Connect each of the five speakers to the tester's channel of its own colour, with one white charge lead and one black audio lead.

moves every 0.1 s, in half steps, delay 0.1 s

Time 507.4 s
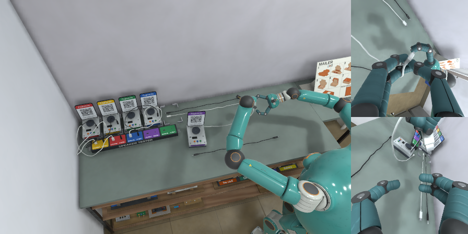C553 R620800495411544490465445575036t500473629i512526631m488526630e744785485 L609779483538573556554433551000t500505643i512489647m488500641e567758382

R507484505485502509500 L452408505522504510500
R504482502485502509500 L449410506522504510500
R499484497483502508500 L446412505521504511500
R495482496483502508500 L444410504521502511500
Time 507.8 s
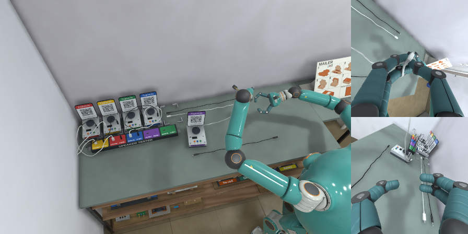C553 R622797496407536488470452583038t500472629i512527631m488527630e746788484 L598758484535566566560430538000t500505643i512489647m488500641e566751379

R493482495483500508500 L445412507521502511500
R492482494483500508500 L445412507521502511500
R492484492483502508500 L446414505521502511500
R491484492483502508500 L446412505521502511500
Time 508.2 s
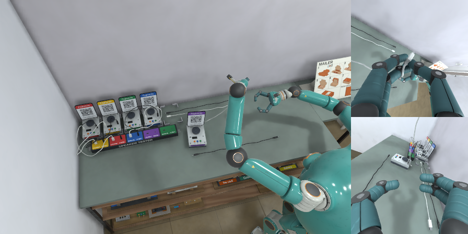C553 R620792495405528484473461588038t500472629i512527631m488527630e745791483 L585738486531557576567430525000t500505643i512489647m488500641e566745378

R489484491483500508500 L450410505520500513500
R489486491483498508500 L455406504520500513500
R489488491483500508500 L460404502520500513500
R487488490483500508500 L467402501520498513500
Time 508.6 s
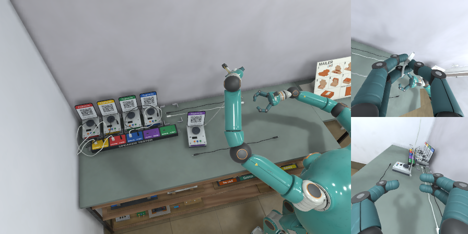C553 R618789493404520481475471593038t500472629i512527631m488527630e744794482 L574718487527547584574434514000t500505643i512489647m488500641e569737380

R486488492484498506500 L478400499520498515500
R484490491482498505500 L488398497520498515500
R484490491482498507500 L500396496520498515500
R484492491483498508500 L511396496520496515500
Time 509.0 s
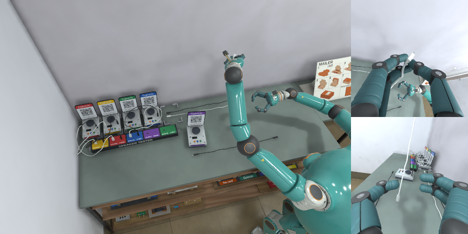C553 R614786491403512478476482595038t500472629i512527631m488527630e740797481 L570695486521537591581441505000t500505643i512489647m488500641e575726382

R484492491484498506500 L522398494520496515500
R482494490484498506500 L530402491520496515500
R482494492482498507500 L542404490518496514500
R482496492484498506500 L546410489516496513500
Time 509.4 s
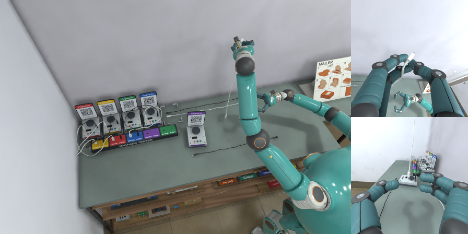C553 R611785489403504475475493597038t500472629i512527631m488527630e736801479 L575672485516525595587450499000t500505643i512489647m488500641e583715383

R482496492489498504500 L541426491509498508500
R483498495495500502500 L531450494
R488500497 L517476496
hold
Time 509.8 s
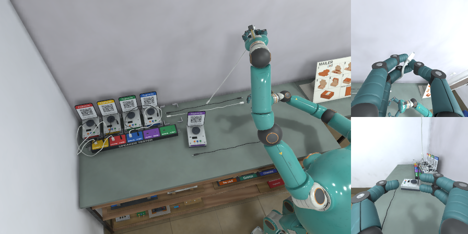C553 R607784488403500474474499597038t500472629i512527631m488527630e731803478 L584658483513521597589455497000t500505643i512489647m488500641e592705383

L497500501
hold
hold
hold
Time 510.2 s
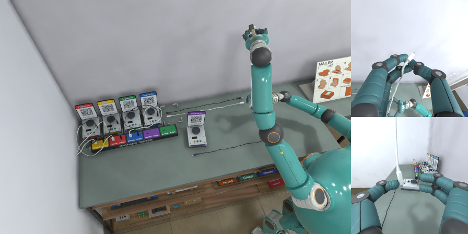C553 R607784488403500474474499597038t500472629i512527631m488527630e731803478 L583658483513521597589455497000t500505643i512489647m488500641e593704383

hold
hold
L499500502
L499500502
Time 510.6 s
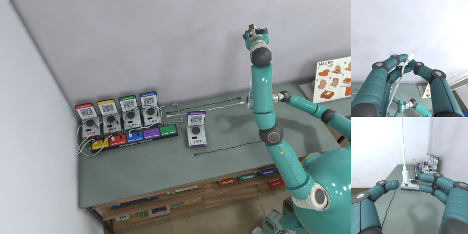C553 R607784488403500474474499597038t500472629i512527631m488527630e731803478 L583658483513521597589455497000t500505643i512489647m488500641e593704383

hold
hold
hold
hold
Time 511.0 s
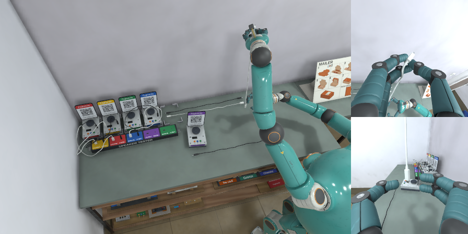C553 R607784488403500474474499597038t500472629i512527631m488527630e731803478 L583658483513521597589455497000t500505643i512489647m488500641e594704384

hold
hold
hold
hold
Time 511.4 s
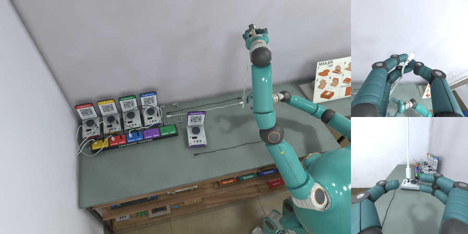C553 R607784488403500474474499597038t500472629i512527631m488527630e731803478 L583658483513521597589455497000t500505643i512489647m488500641e594704384

hold
hold
hold
hold
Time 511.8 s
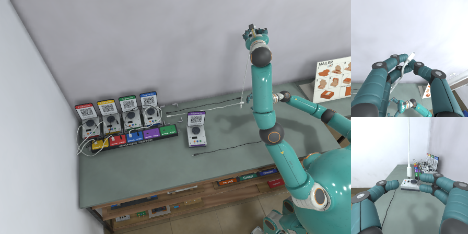C553 R607784488403500474474499597038t500472629i512527631m488527630e731803478 L583658483513521597589455497000t500505643i512489647m488500641e594704384

hold
hold
hold
hold
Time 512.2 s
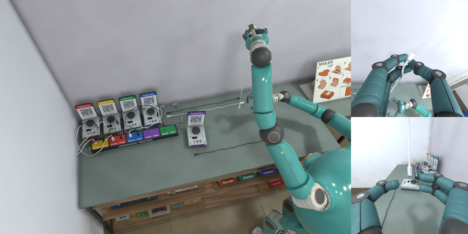C553 R607784488403500474474499597038t500472629i512527631m488527630e731803478 L583658483513521597589455497000t500505643i512489647m488500641e594704384

hold
hold
hold
hold
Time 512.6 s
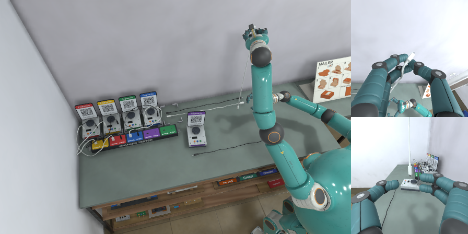C553 R607784488403500474474499597038t500472629i512527631m488527630e731803478 L583658483513521597589455497000t500505643i512489647m488500641e594704384

hold
hold
hold
hold
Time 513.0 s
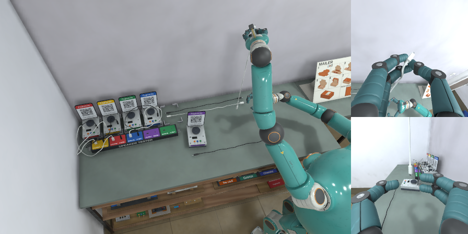C553 R607784488403500474474499597038t500472629i512527631m488527630e731803478 L583658483513521597589455497000t500505643i512489647m488500641e594704384

hold
hold
hold
hold
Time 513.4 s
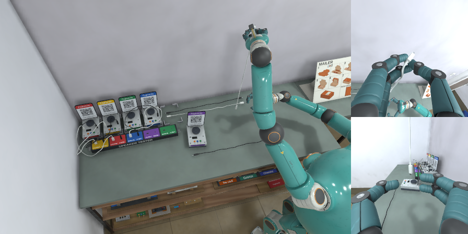C553 R607784488403500474474499597038t500472629i512527631m488527630e731803478 L583658483513521597589455497000t500505643i512489647m488500641e594704384

hold
hold
hold
hold
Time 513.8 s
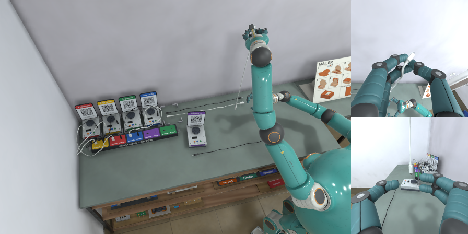C553 R607784488403500474474499597038t500472629i512527631m488527630e731803478 L583658483513521597589455497000t500505643i512489647m488500641e594704384

hold
hold
hold
hold
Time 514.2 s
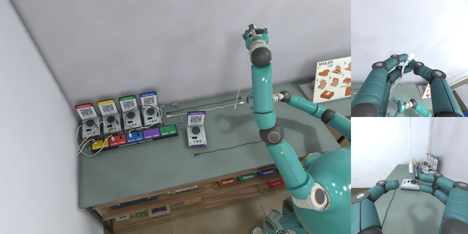C553 R607784488403500474474499597038t500472629i512527631m488527630e731803478 L583658483513521597589455497000t500505643i512489647m488500641e594704384

hold
hold
hold
hold
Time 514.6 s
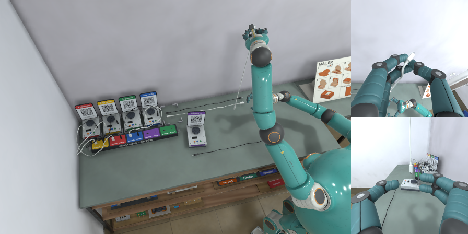C553 R607784488403500474474499597038t500472629i512527631m488527630e731803478 L583658483513521597589455497000t500505643i512489647m488500641e594704384

hold
hold
hold
hold
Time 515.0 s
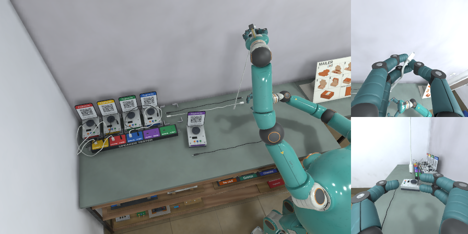C553 R607784488403500474474499597038t500472629i512527631m488527630e731803478 L583658483513521597589455497000t500505643i512489647m488500641e594704384

hold
L501500498500484500500
L503500499502468501500
L503498497502464501500
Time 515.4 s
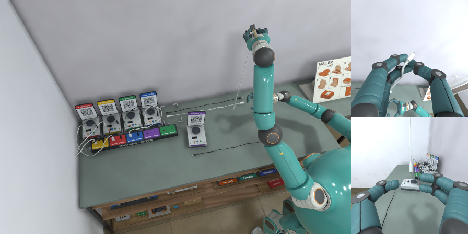C553 R607784488403500474474499597038t500472629i512527631m488527630e731803478 L583658483505521598589455505000t500505643i512489647m488500641e592705383

L503498497500464500500
L505498498500464500500
L504500500500462500500
L503498497502462501500
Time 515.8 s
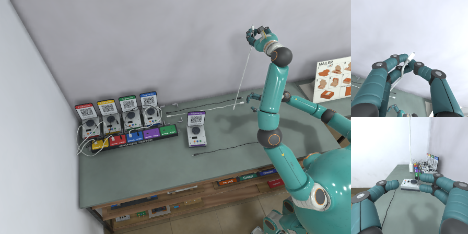C553 R607784488403500474474499597038t500472629i512527631m488527630e731803478 L583658483474521594583455533000t500505643i512489647m488500641e592703380

L505498498502464501500
L504498500501464498500
L504498500500466500500
L502500501500478500500
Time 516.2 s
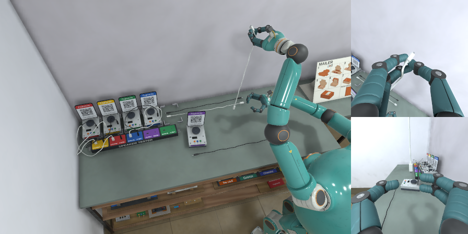C553 R607784488403500474474499597038t500472629i512527631m488527630e731803478 L583658482453520586573455551000t500505643i512489647m488500641e597700381

hold
hold
hold
hold
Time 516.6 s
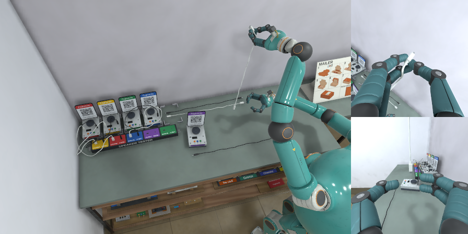C553 R607784488403500474474499597038t500472629i512527631m488527630e731803478 L583658482447520582569455556000t500505643i512489647m488500641e601698383

hold
L501500498
L501500498
hold
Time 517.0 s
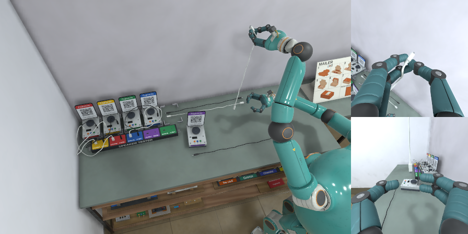C553 R607784488403500474474499597038t500472629i512527631m488527630e731803478 L583658482447520582570455556000t500505643i512489647m488500641e600698383

L502500501
hold
hold
R467502490499504502500
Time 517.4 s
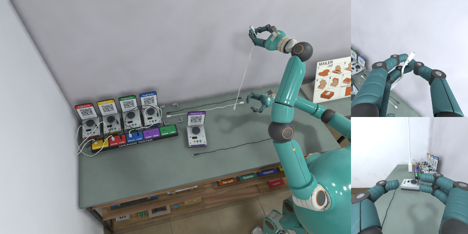C553 R607784488403500474474499597038t500472629i512527631m488527630e731803478 L584658482447520583570455556000t500505643i512489647m488500641e600698383

R434504482497510503500
R421506477497514503500
R428506480498514504500
R457504488499508502500
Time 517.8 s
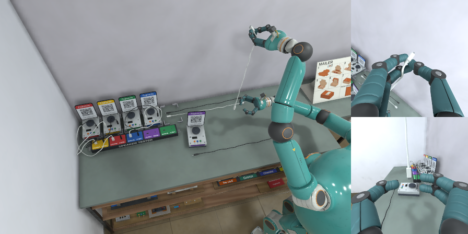C553 R593785484402497481481501598038t500472629i512527631m488527630e723803477 L583658482447520582570455556000t500505643i512489647m488500641e601698383

R486500496
hold
hold
R485502500501490503500t500506500i500496500m500496500
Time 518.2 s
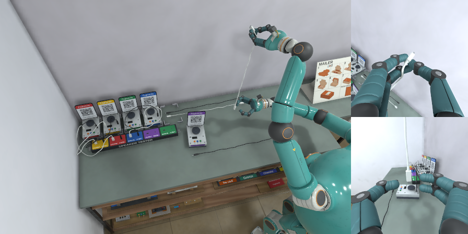C553 R590785483401497484484501599038t500472629i512527631m488527630e719803477 L584658482447520583570455556000t500505643i512489647m488500641e601698383

R471500496502480505500i500495500
R471500492500484504500i500495500m500495500
R479498493501494503500t500499500i500499500m500500501
R488498497t500500499i500499499m500499500
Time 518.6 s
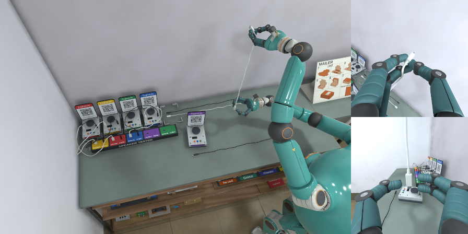C553 R584785482404494474474500596028t500477629i512522631m488523630e710805473 L583658482447520582570455556000t500505643i512489647m488500641e601698383

Rt500500501i500498500m500498500
R500500500t500499500i500499500m500499500
Rt500502499i500497499m500497499
Rt500501500i500499500m500499500
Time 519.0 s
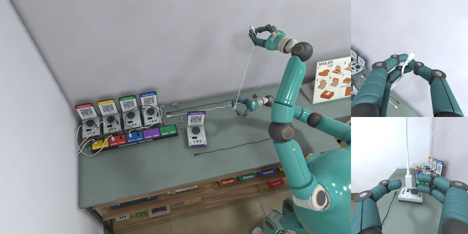C553 R584785482404494474474499597028t500476630i512521630m488522630e708805472 L584658482447520583570455556000t500505643i512489647m488500641e601698383

Rt500503499i500498499m500498499
Rt500500501i500500501m500500501
Rt500502499i500498500m500498500
Rt500504501i500496501m500496501
Rm500495500
Rt500504500i500495500m500495500
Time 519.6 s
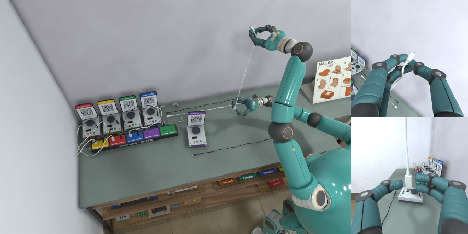C553 R584785482404494474474499597021t500480629i512518630m488518631e708805472 L584658482447520583570455556000t500505643i512489647m488500641e601698383

Rt500504500i500495500m500495500
Ri500495500m500495500
Rt500503500i500495500m500495500
Rt500503500i500495500m500495500
